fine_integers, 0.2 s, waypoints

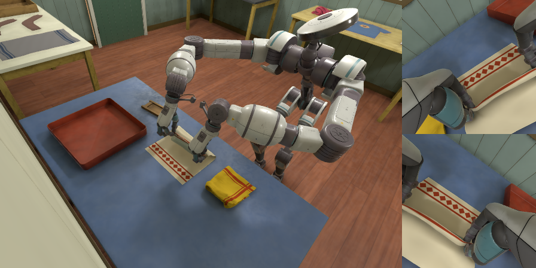R 827 -289 64, -30 0 -95, 95 -1 -30, 3, tips 21 52 151, 30 69 154, 6 81 153. L 827 -85 65, -29 0 -96, -96 2 29, 0, tips 21 -53 152, 30 -69 155, 6 -69 152. Base. Camera 1374 351 877, -55 -46 -70, -69 72 8
82720,-28911,6419,-20637,-20491,3213,306,2132,5157,15110,3009,6881,15441,585,8125,15284,82741,-8507,6518,20416,-20745,-3014,0,2085,-5260,15174,2989,-6857,15477,564,-6942,15232,0,0,0

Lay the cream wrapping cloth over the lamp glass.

82960,-28990,5735,-20588,-20423,3326,0,2279,6191,14736,2981,5898,15106,582,8120,15287,82996,-8512,5788,20495,-20636,-3110,0,2262,-6483,14708,2925,-5714,15049,570,-6900,15191,-1,-1,-2
